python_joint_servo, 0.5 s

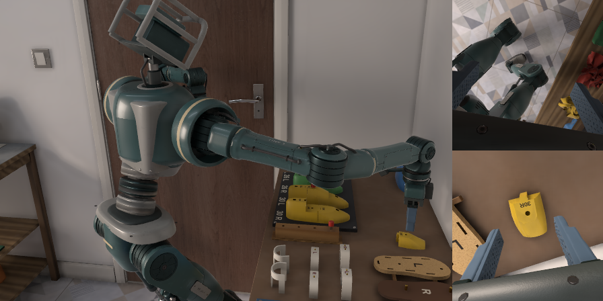R joints 69 70 -71 64 -96 86 52, 460 -575 75, 0 0 -100, 87 50 0, 62. L joints 96 41 -78 142 105 -96 147, 250 120 202, 0 -1 -100, 70 -71 1, 110. Torso joints 346. Base. Camera -588 -1121 716, 57 74 -36, 78 -62 -4
right.servo_j([1.203, 1.229, -1.234, 1.110, -1.672, 1.506, 0.912])
right.gripper.move(0.062)
left.servo_j([1.678, 0.710, -1.357, 2.479, 1.840, -1.674, 2.574])
left.gripper.move(0.110)
torso.move(0.346)
base.move(0.000, 0.000, 0.000)

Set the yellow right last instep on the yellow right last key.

right.servo_j([1.117, 1.201, -1.251, 1.071, -1.659, 1.400, 0.900])
